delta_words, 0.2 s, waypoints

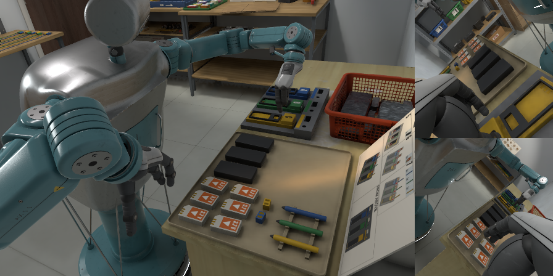R -132 365 389, -1 100 0, 33 1 95, 96, tips 15 -12 123, 21 106 124, 4 106 125. L 203 486 927, 1 100 0, 45 -1 89, 18, tips 15 -24 124, 15 -71 126, 7 -44 72. Base. Camera 1317, -5 54 84, 100 9 0

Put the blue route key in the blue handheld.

R right 0t500500500i500500500 L left 17 down 1 near 54 tipnear 1 close 1t500500500i500500500m500500501 B500500500
